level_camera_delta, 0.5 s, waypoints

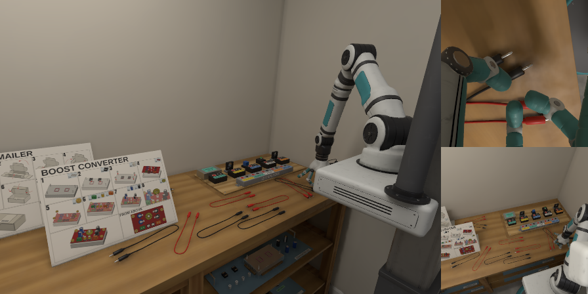R 532 531 1159, 1 100 1, -60 2 -80, 21, tips 0 -19 133, 110 -35 132, 11 15 133, -11 15 133, -110 -35 132. Base. Camera 570, 1 28 96, 100 -4 0

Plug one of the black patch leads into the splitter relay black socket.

R510547492500478500504t500498500i502499497m501502500r499502500l498499497 B500500500
